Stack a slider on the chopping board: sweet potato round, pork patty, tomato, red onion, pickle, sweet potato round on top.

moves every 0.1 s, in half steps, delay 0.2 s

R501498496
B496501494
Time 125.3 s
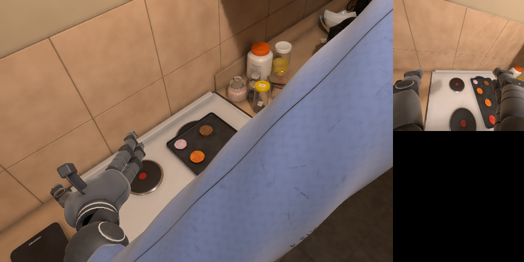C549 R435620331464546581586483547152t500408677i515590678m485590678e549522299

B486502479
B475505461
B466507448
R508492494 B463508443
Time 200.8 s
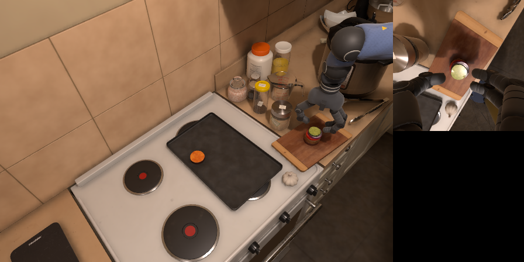C549 R589707424500600500587500451051t500462661i515536663m485536663e693608401

hold
hold
R485490494500498500500t500498504i500504505m500504505
R467482491e470468502
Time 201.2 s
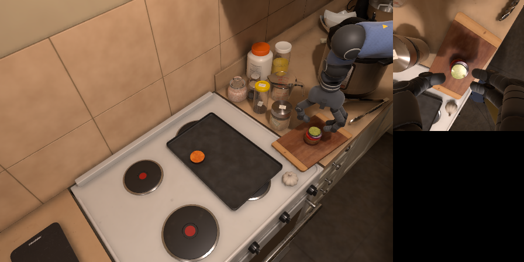C549 R589706424500600500587500451051t500462661i515536663m485536663e693608401

R443474489500496500500e448444502
R425468488502496501500e432444505
R411468486502496501500e418456511
R403470484500496500500e410464513
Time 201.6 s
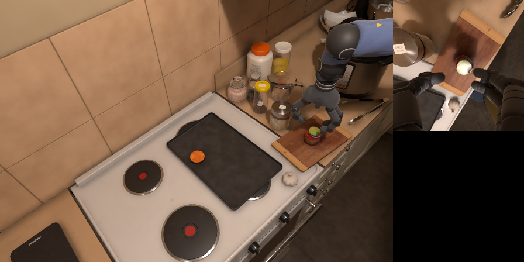C549 R583704423500600499588500452057t500460665i515540667m485540667e687601401

R396474484500494500500e406468512
R395478484t500499501e405472507
R395482482499496502500e403478507
R393486481499496502500t500499501e403484505
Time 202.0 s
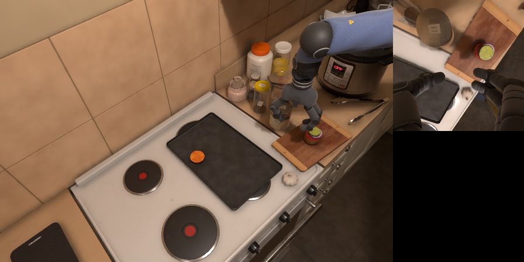C549 R563698421501600500589499455057t500460665i515540668m485540667e667592404

R393494483501494502500e401490504
R395498484e400494502
R395502484499496502500e401498500
R393506483499496502500e402502496
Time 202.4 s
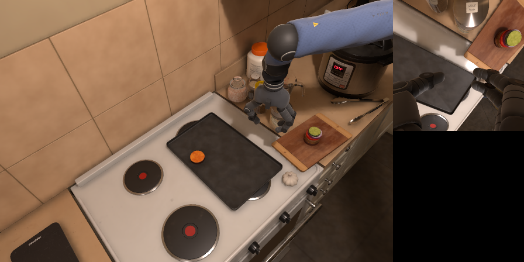C549 R540696418501600500591499458058t500459667i515540668m485540667e645586404

R395514484501496502500
R395518482501496502500
R397524483501494502500
R399530483
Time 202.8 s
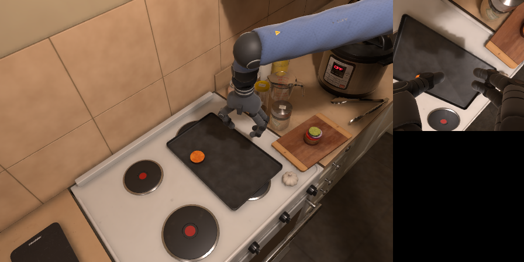C549 R518698415501600500592499461058t500459667i515540668m485540667e623586403

R403538484501496502500
R407544485501496502500e403532484
R412554487502496501500
R423560487502496501500
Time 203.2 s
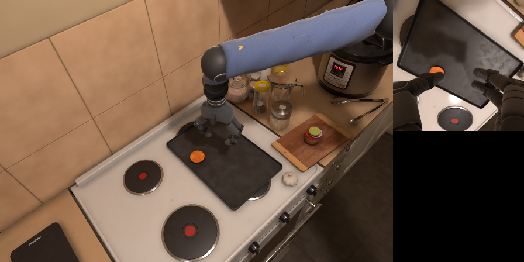C549 R496705412501600500593499464058t500459667i515540668m485540667e601590401

R441562490501496502500e440560500
R460556493501496502500e459558506
R480544497e476540504
R491530495e487528503
